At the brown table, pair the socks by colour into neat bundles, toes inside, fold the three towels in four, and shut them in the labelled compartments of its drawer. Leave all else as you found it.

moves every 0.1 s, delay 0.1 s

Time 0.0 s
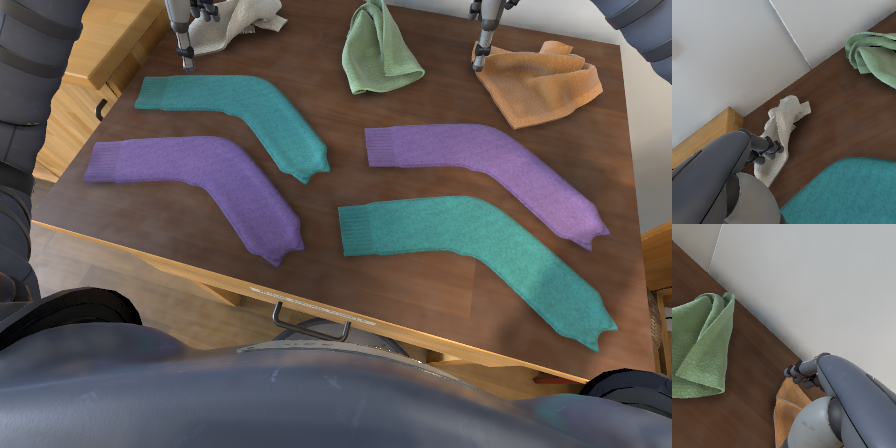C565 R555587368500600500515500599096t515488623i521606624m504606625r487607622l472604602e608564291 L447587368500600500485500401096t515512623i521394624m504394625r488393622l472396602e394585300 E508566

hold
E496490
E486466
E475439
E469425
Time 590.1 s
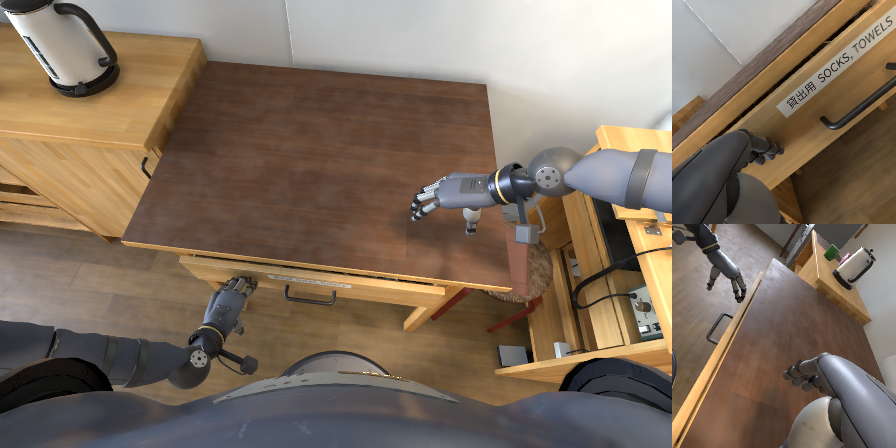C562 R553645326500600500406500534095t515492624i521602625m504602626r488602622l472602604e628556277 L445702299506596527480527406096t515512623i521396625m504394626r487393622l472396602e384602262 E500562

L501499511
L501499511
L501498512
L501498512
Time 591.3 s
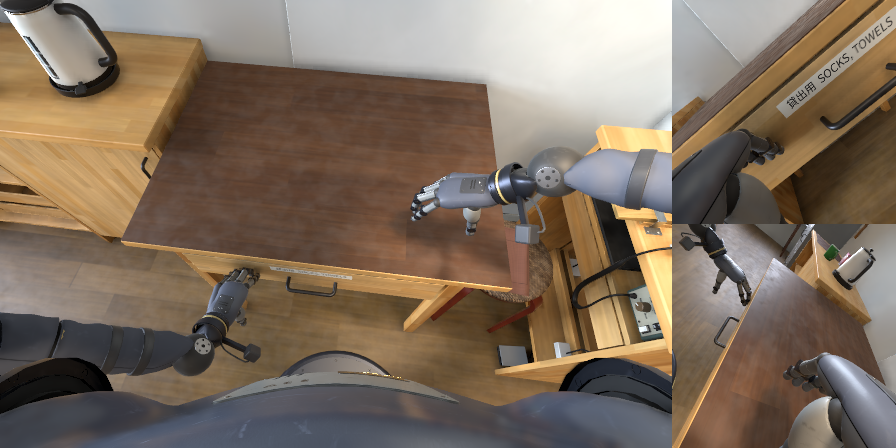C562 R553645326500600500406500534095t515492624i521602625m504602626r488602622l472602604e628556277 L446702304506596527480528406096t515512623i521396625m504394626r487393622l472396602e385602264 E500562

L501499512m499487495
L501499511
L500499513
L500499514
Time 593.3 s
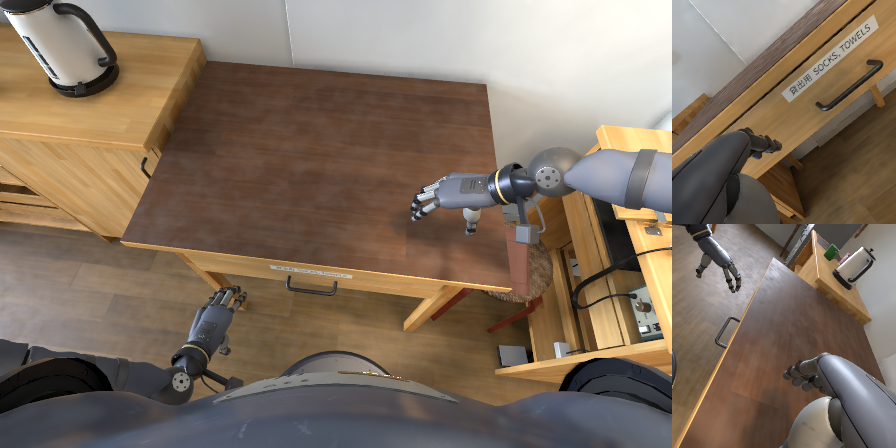C562 R553645326500600500406500534095t515492624i521602625m504602626r488602622l472602604e628556276 L439699288506596526480527406096t515520619i520390623m504384620r487385617l472389598e380599257 E500562

L489491480499503500500i500496497
L488490480499504500500i500496497
L488489481499504500500i500496497
L488489483499504501500i500496497
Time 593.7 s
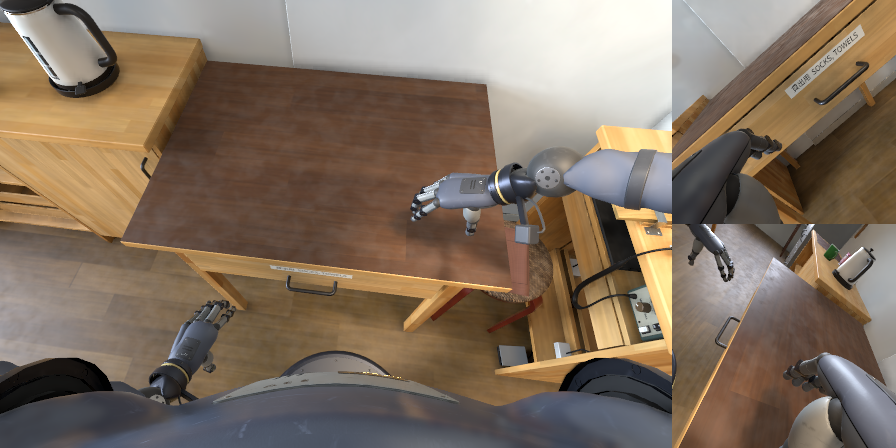C562 R553645326500600500406500534095t515492624i521602625m504602626r488602622l472602604e628556276 L433694278507597525474526407096t515520619i521390623m504385621r487385617l472389598e374592253 E500562

L490490487499504501500i500496497
L493492491499503500500i500496497
L496495494i501496497
L498498498i501496497
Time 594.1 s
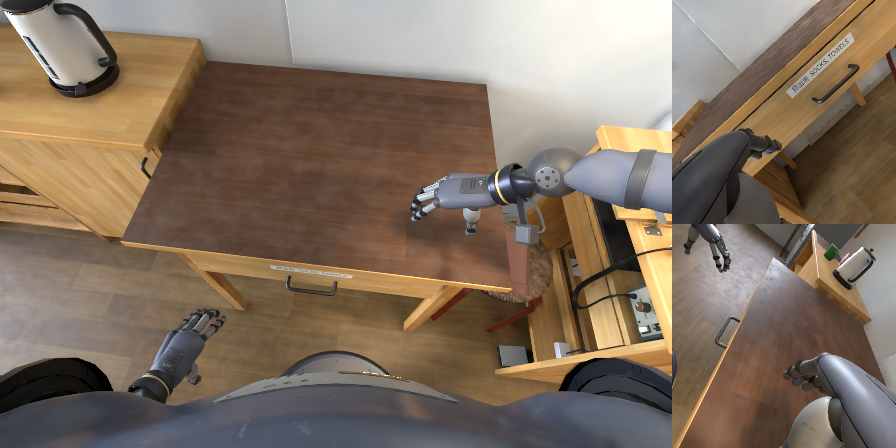C562 R553645326500600500406500534095t515492624i521602625m504602626r488602622l472602604e628556276 L430690273507597523470524408096t515520619i520390622m504385621r487385617l472389598e371587251 E500562

Li500496497
Li500496497
L500500500i500496497
Li500496497
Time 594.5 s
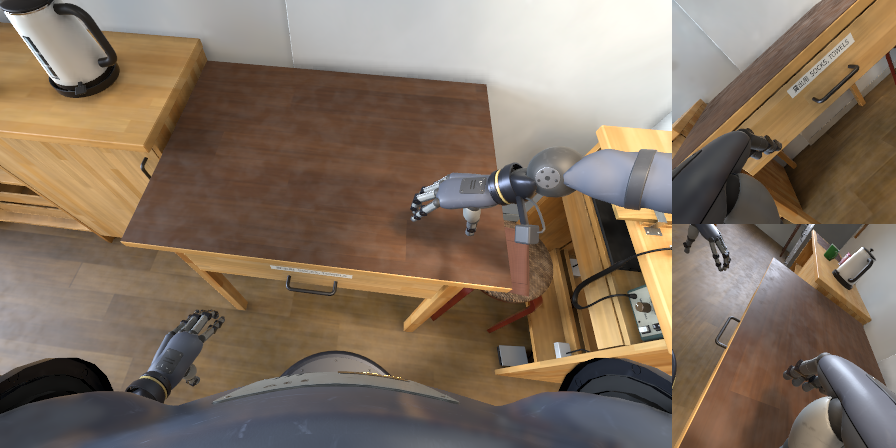C562 R553645326500600500406500534095t515492624i521602625m504602626r488602622l472602604e628556276 L430690273507597523470524408096t515520619i521390622m504385621r487385617l472389598e370587250 E500562

Li500496497
Li500496497
Li501496497
Li501496497
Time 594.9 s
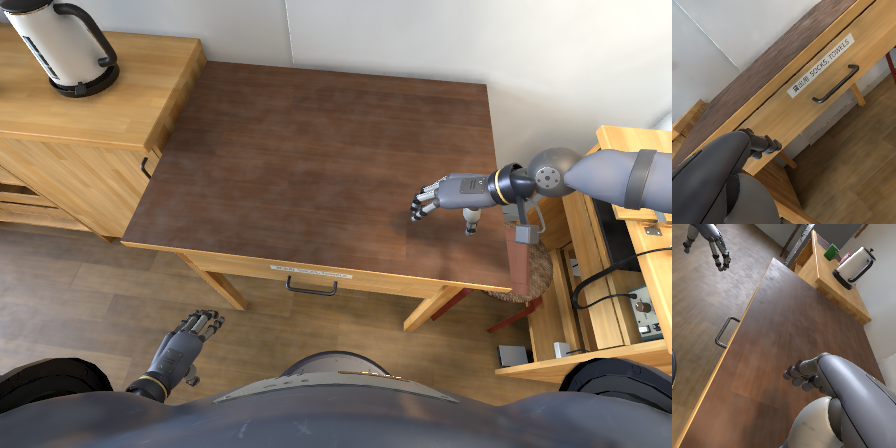C562 R553645326500600500406500534095t515492624i521602625m504602626r488602622l472602604e628556276 L430690273507597523470524408096t515520619i520390622m504385621r487385617l472389598e370587250 E500562

Li500496497
Li500496497
Li500496497
Li500496497
Li500496497
Li500496497
Li501496497
Li501496497
Li501496497
Li500496497
Li500496497
Li500496497
Li500496497
Li500496497
Li500496497
Li500496497
Li500496497
Li500496497
Li501497497
hold
hold
Li500498499
done
